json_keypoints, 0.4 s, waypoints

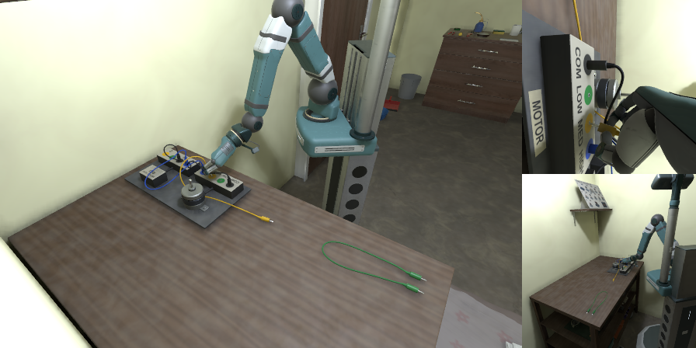R 505 258 73, 71 -13 -70, 30 95 12, 2, tips 17 34 106, 19 57 108, 7 45 62. Base. Camera 327 1087 667, -2 -80 -60, -100 3 -2
{"arm": {"points": [420.5, 273.9, 156.5, 502.0, 247.9, 71.6, 508.4, 268.5, 74.3], "thumb": [17.4, 34.0, 106.4], "index": [18.6, 56.7, 108.1], "middle": [6.7, 44.8, 62.2]}, "base": [0.0, 0.0, 0.000]}

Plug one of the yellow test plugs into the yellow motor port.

{"arm": {"points": [421.5, 274.7, 151.1, 503.2, 249.1, 66.5, 509.2, 268.1, 68.9], "thumb": [17.7, 39.2, 104.1], "index": [18.8, 51.2, 105.6], "middle": [6.7, 44.8, 63.0]}, "base": [1.2, 0.0, 0.000]}
